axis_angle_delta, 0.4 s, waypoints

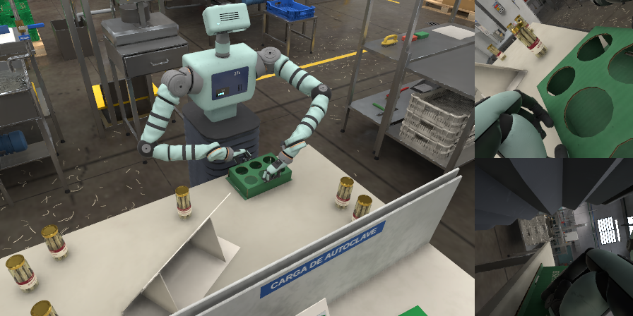R 267 -3 32, 42 44 -79, -27 89 36, 0, tips 17 37 67, 14 41 105, 5 37 63. L 443 4 59, -5 0 -100, -5 100 0, 15, tips 14 -20 90, 14 -60 92, 5 -37 63. Base. Camera 1389 -705 1088, -69 39 -61, 50 87 0

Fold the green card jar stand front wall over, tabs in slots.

right position: 0.6 0.0 -0.4; rotation: -0.47 -0.55 -0.68 0.2; thumb: 0.0 0.1 0.0; index: 0.0 -0.3 -0.1; middle: 0.0 0.0 0.0
left position: -0.3 0.1 -1.4; rotation: 0.56 0.29 -0.78 0.7; gripper: 2.7; thumb: -0.2 0.8 0.4; index: -0.2 -0.8 0.4; middle: 0.0 0.0 0.0
base: 0.0 0.0 0.0
